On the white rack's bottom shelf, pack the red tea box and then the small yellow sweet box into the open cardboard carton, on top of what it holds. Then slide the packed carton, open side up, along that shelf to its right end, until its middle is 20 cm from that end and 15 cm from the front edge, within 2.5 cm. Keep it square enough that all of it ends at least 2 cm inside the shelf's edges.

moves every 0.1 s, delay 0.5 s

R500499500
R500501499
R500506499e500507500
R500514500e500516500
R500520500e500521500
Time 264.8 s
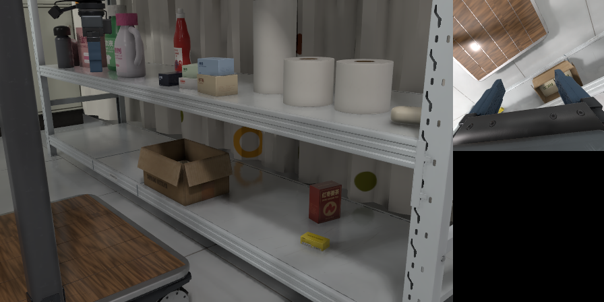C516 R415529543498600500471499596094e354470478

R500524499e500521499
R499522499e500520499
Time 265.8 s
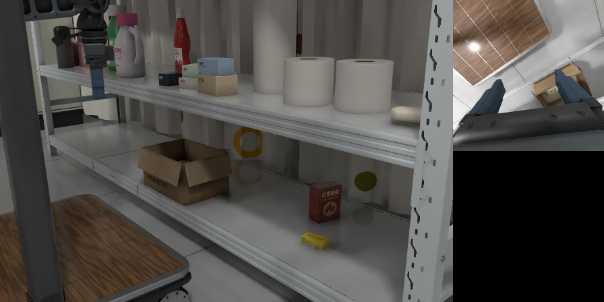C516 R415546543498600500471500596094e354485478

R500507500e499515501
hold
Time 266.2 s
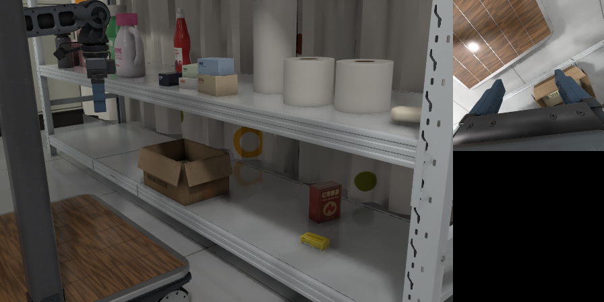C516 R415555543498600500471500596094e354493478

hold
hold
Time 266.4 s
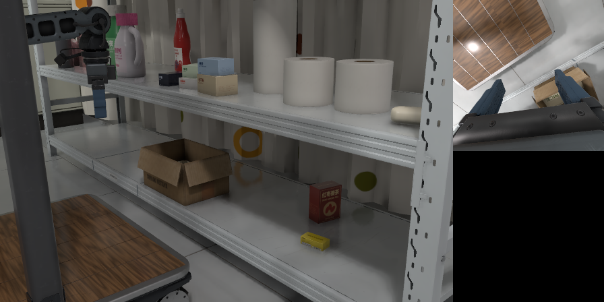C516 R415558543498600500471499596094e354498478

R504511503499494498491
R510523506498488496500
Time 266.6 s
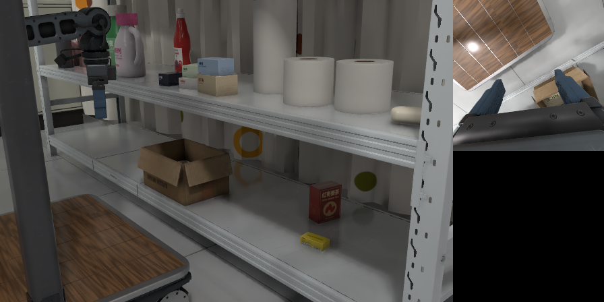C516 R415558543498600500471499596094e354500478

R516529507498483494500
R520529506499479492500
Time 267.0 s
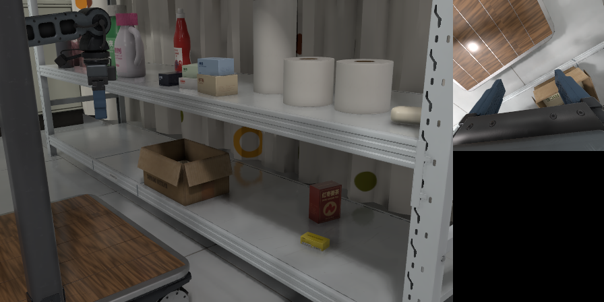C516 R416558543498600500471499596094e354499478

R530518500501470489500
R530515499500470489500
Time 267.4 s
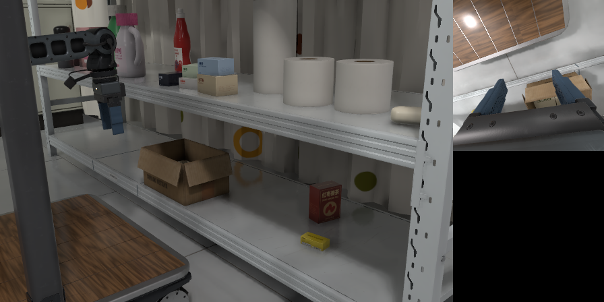C516 R423572546509600498445507583085e364507475

R533513498496470486500
R533513498494471486500
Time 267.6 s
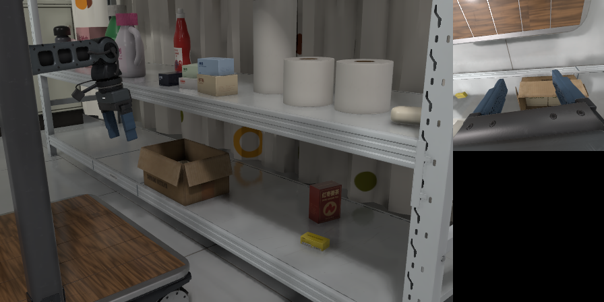C516 R430577546517598502428511568085e371510471

R535514498493472485500
R537514497492472484500
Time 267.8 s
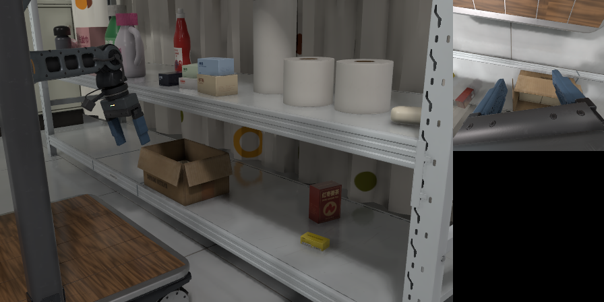C516 R437581546524597507415518550085e377512466

R538515497490473484500
R540515497488474483500
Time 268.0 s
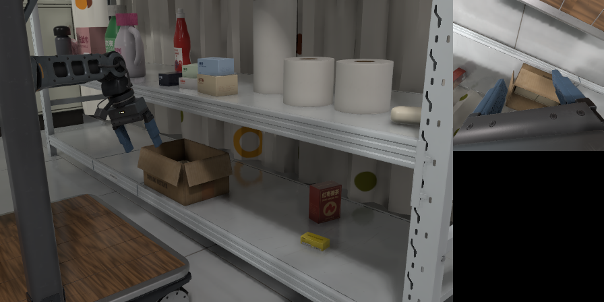C516 R444584546532594511408528529085e384513461

R543516496487476483500
R545516496486477482500
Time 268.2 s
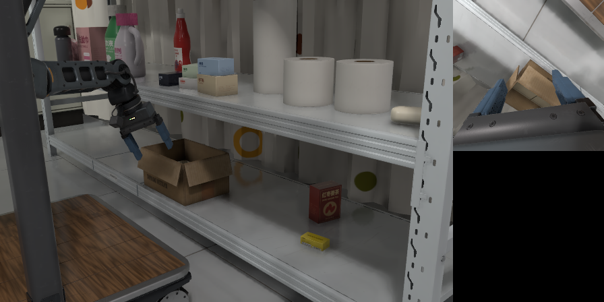C516 R452587545539591515408538506085e391515458

R546515495486478482500
R546514493485479482500
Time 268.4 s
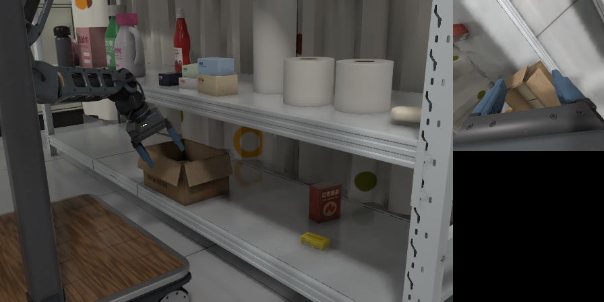C516 R460591545546587518414549484085e398516455

R545512491484480481500
R543511489484479481500e524502500
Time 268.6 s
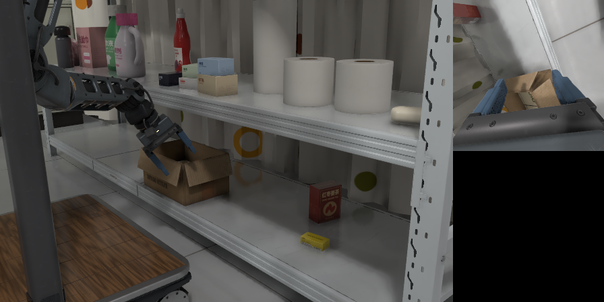C516 R467594544552583519423555468085e405517454

R541508488484478482500
R540505486483478482500
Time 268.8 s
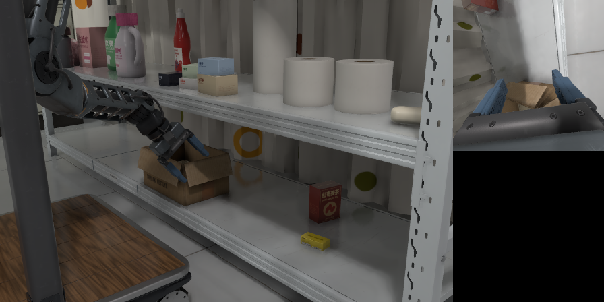C516 R479598544561577521443561445085e411518455

R539504485482478482500
R538503485481479482500
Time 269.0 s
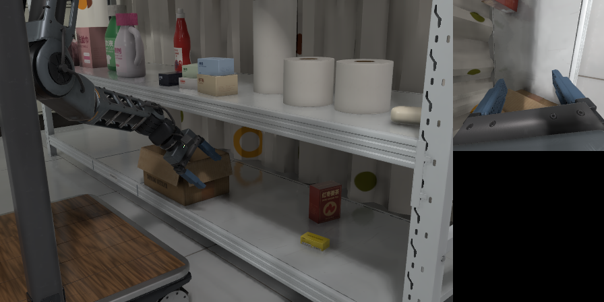C516 R490602542567570523461560430085e416520456

R538502486480480482500
R538502486481481483500
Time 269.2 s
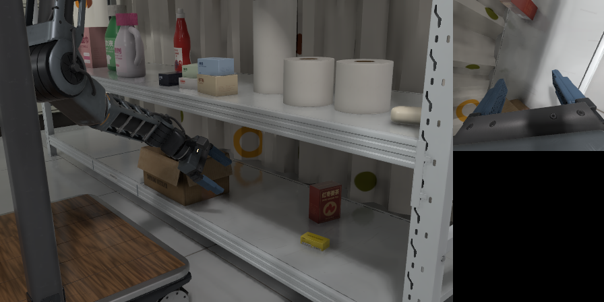C516 R499604540572564527482555418085e421520456

R541503485484485486500e529498503
R543505484487489489500
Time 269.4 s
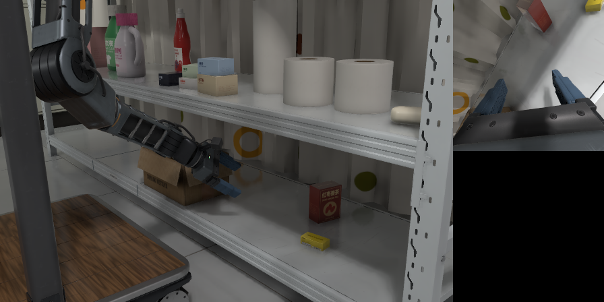C516 R506605538575559531499547412085e426520456

R539505485492493494500
R534504486497497499500
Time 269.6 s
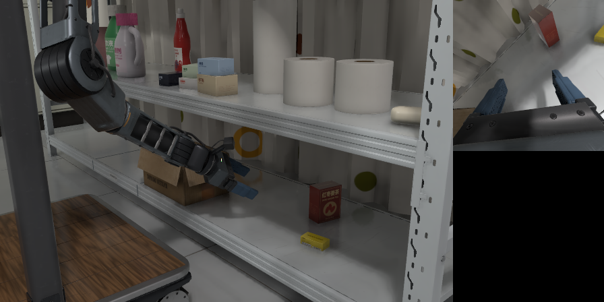C516 R517607534577552536524529407085e431520456

R528503489500499501500
R522502492500500501500
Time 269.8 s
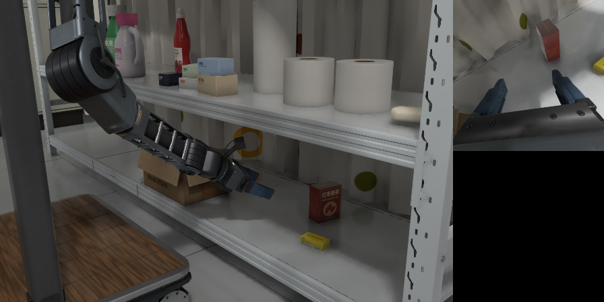C516 R526608532578548540540512409085e435520457

R512500494
R504499497
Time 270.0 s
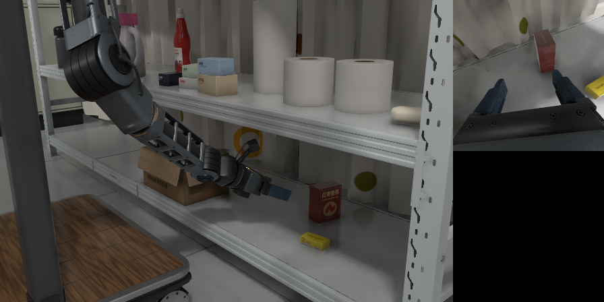C516 R535609528578546542547501412085e443519458

R500498499500500500500
hold
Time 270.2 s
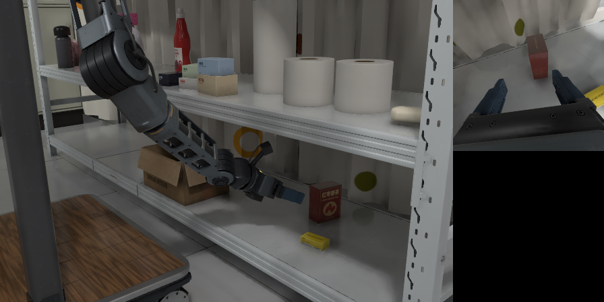C516 R541610526578546543548500413085e450518459

R501499501
R508500504501501498500
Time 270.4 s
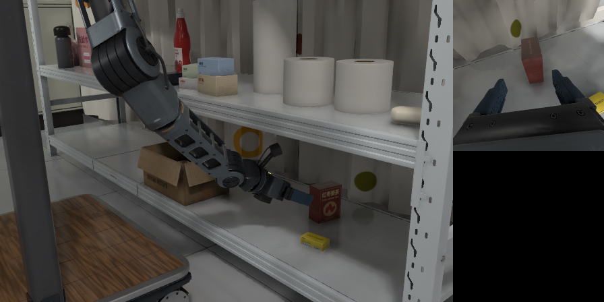C516 R547611524577547543549500413085e455517460

R516500506502501496500
R521500507503501495500
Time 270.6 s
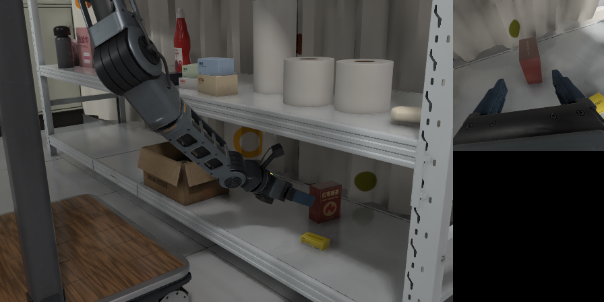C516 R547611524577547543549500413085e456517460

R523500508503501494500
R521500509503501494500
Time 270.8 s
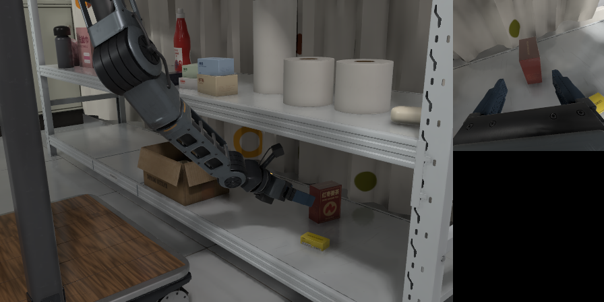C516 R547611524577547543549500413085e456517460

R519499508502500495460
R515499506502500497460
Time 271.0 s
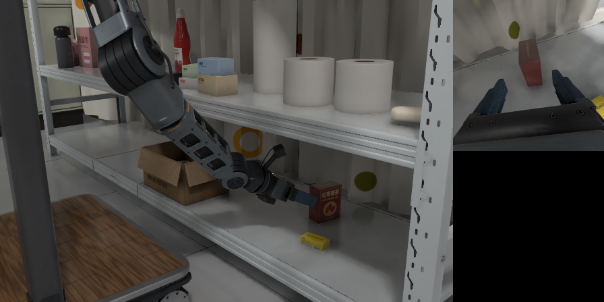C516 R550611525578545543548500412085e457517462

R512499505501501498460
R506499503
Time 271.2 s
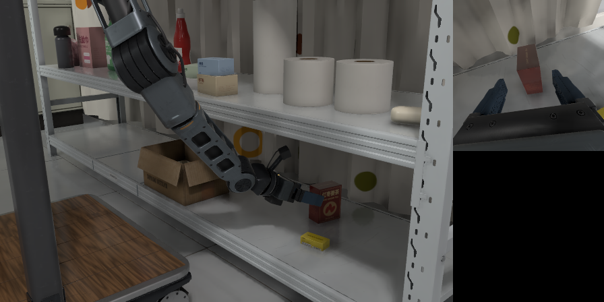C516 R555612527580541543547500412085e463517466

R501499501500500499500
R500498499501500499460
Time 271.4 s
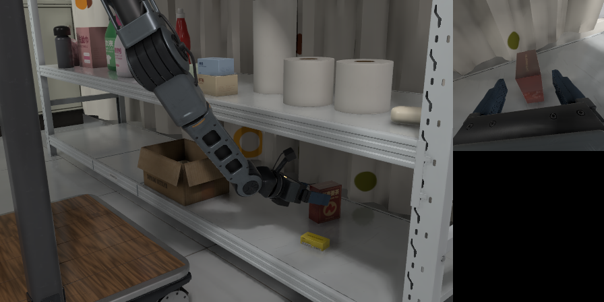C516 R560612529582536544547500412085e468517472

R500498500500500500460
R500498501500500500460
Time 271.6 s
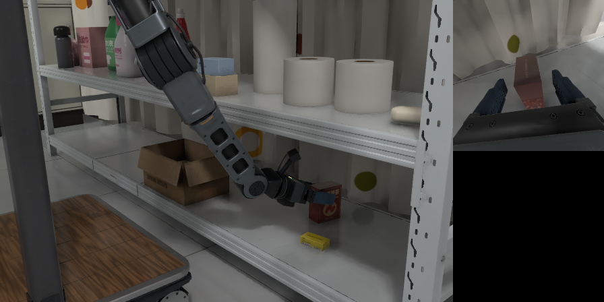C516 R562612530582535545548500412085e471517477

R500498500500500500460
R499499500500500500490
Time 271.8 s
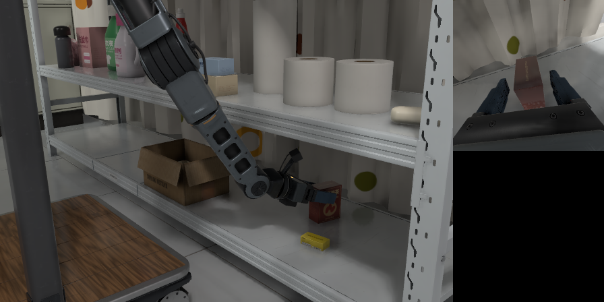C516 R564612531583534544547500412073e472517480

R500499500500500500490
R500499500500500500490
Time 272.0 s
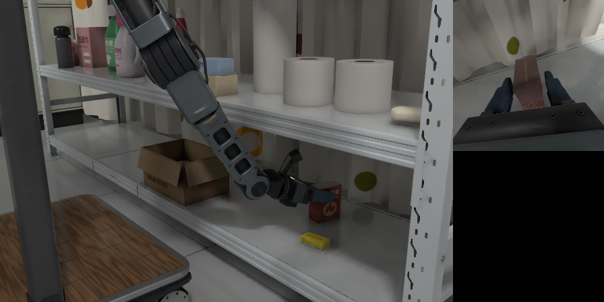C516 R564612531583533544547500412055e473517480

hold
hold
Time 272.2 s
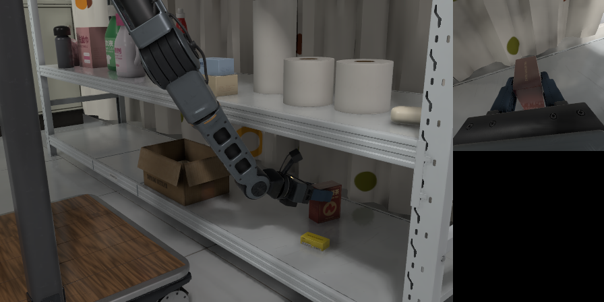C516 R564612531583533544547500412046e472517480

hold
hold
hold
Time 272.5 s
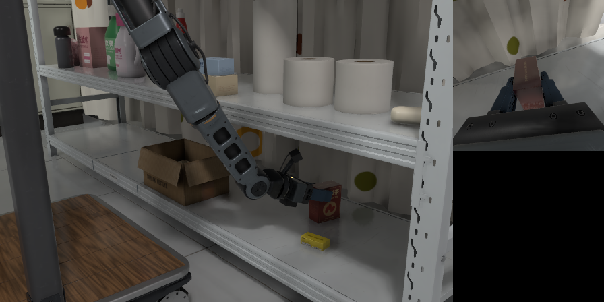C516 R564612531583533544547500412045e473517480

R489491503501499499500
R476484506502498498500
R465479508503498496500
R457479510504498496500
R452481511504499496500
R450483512504499496500
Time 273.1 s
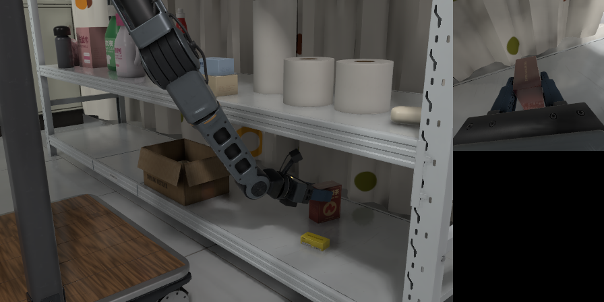C516 R564612531583533544547500412045e473517480

R449484513504499496500
R449484512504500495500
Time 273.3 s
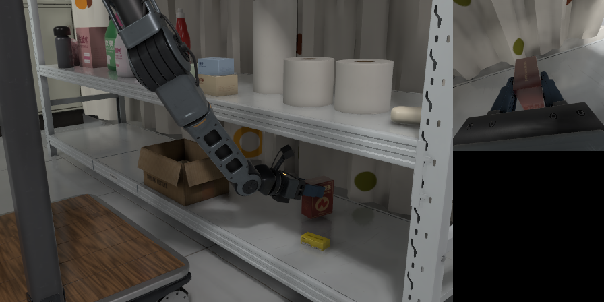C516 R557608532583531546548501412045e468517474

R449483511504500494500
R449482512504500494500
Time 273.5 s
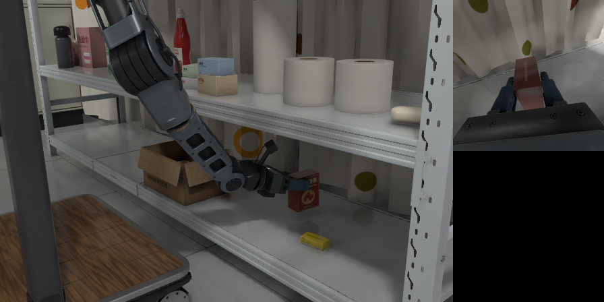C516 R547604535583528548549502413045e461518467

R451479513503501495500
R453476515503501495500
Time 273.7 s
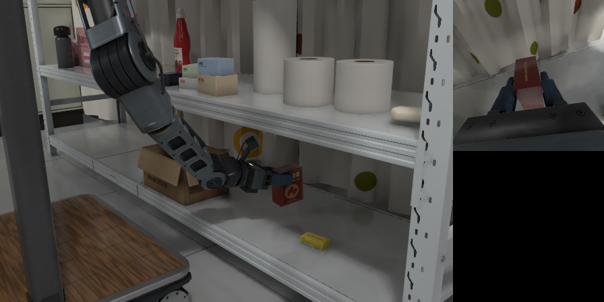C516 R538602536584525549550503413045e453519463

R457471518502500495500
R461467522502500496500
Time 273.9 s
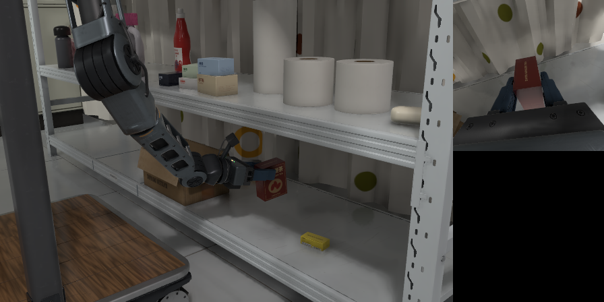C516 R524598539585520550550504413045e447519460

R466465526501499497500
R470466529
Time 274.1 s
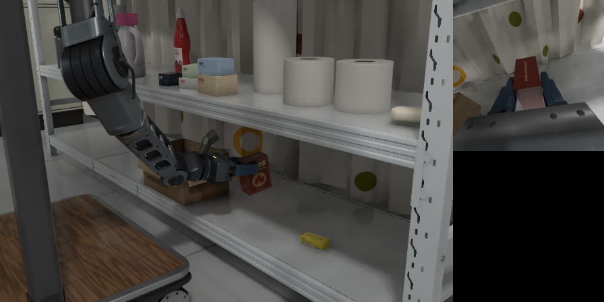C516 R516596541585516550550504414045e441519457

R472472530500498499500
R472479530500497500500
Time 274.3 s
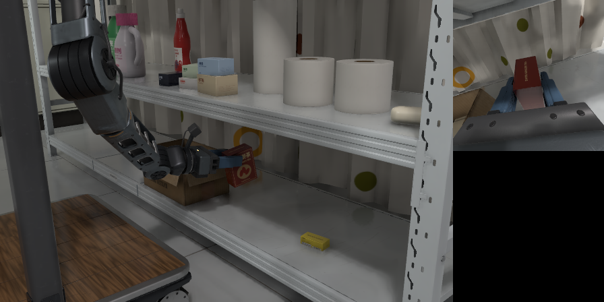C516 R505591544586513549549504413045e436519456

R473488529499497501500
R474496527499497502500
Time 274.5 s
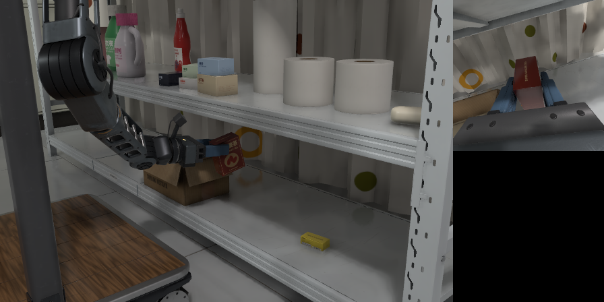C516 R497584549586510550549504413045e432519454

R478502523499497502500
R483504518499498502500
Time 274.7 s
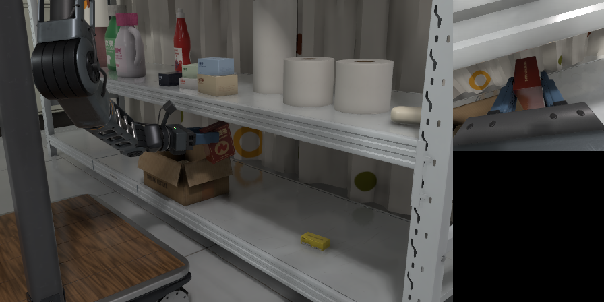C516 R488576557586509551551503414045e429519454

R491503510
hold
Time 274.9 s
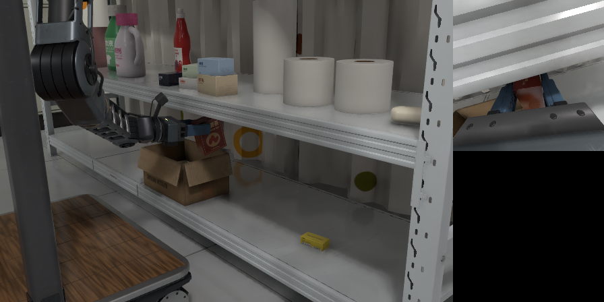C516 R482572564585509552552503415045e427520456

hold
hold
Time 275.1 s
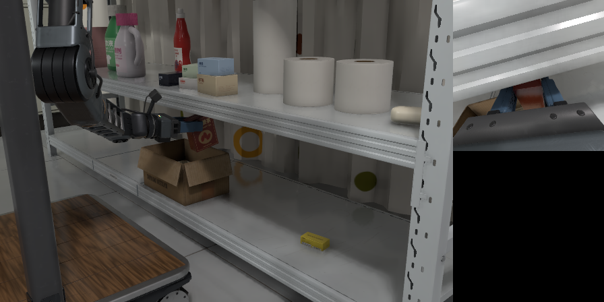C516 R476572569583511554554503416045e426522459

hold
hold
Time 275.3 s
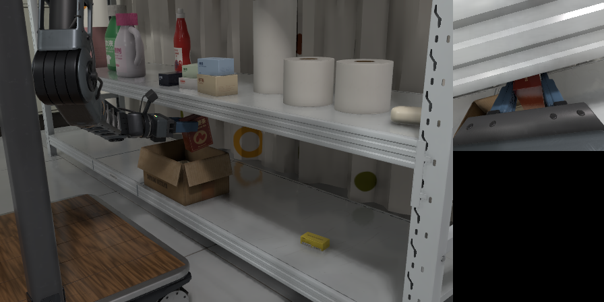C516 R473573573583513555555503417045e425523461

R499497499
hold
hold
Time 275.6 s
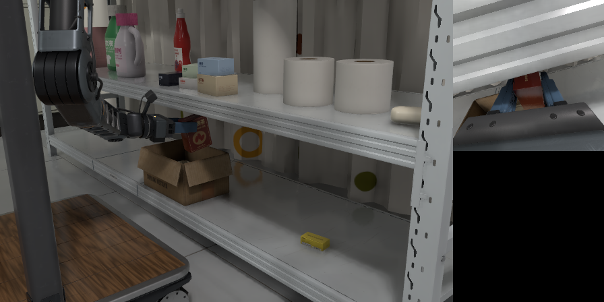C516 R473574573583513555555503417045e425523462

R500498500
hold
R499499501
R494506509499499501500
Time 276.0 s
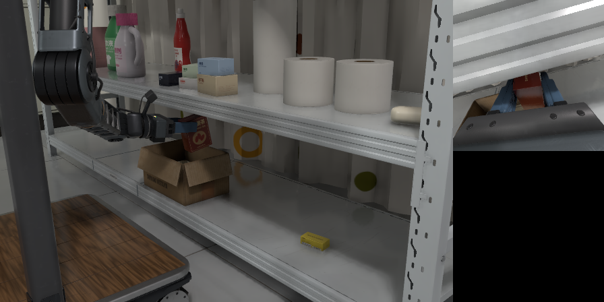C516 R473574573583513555555503417045e425523462

R488514517497498503500
R484519522497497504500
R482521525497497504500
R482521526496497504500
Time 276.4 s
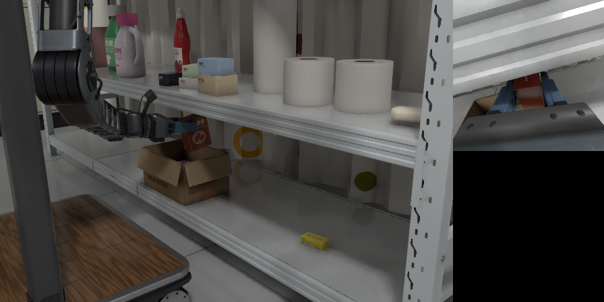C516 R473573573583513555555503417045e425523462

R482521526496497504500
R482521526497497504500
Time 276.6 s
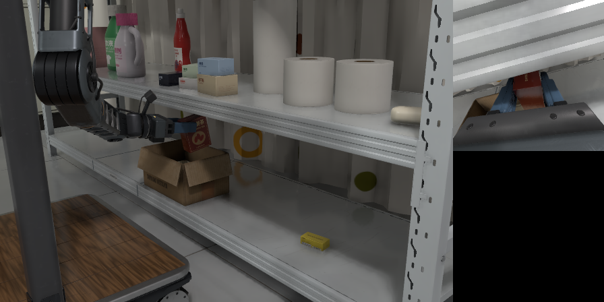C516 R472575574582514555556503417045e425524463

R483520526496497504500
R487517525496497504500
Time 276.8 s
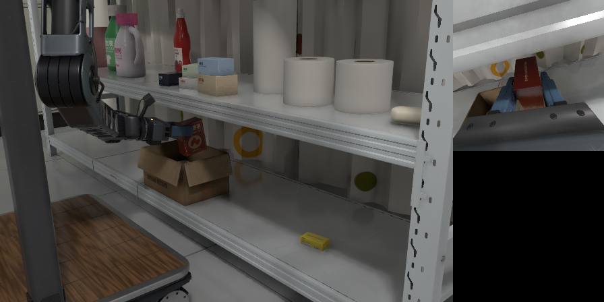C516 R469579579581518556557502418045e425526468

R491514522497498504500
R496512516497499504500
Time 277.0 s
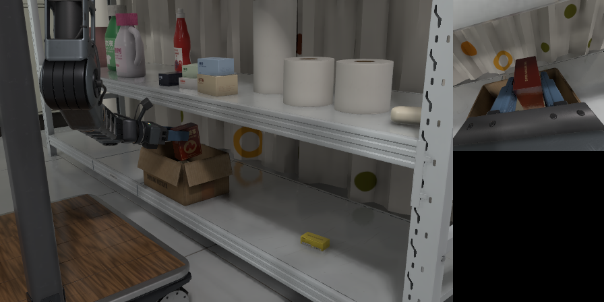C516 R465583583579521557558502419045e424528473

R499510510497499503500
R500505504
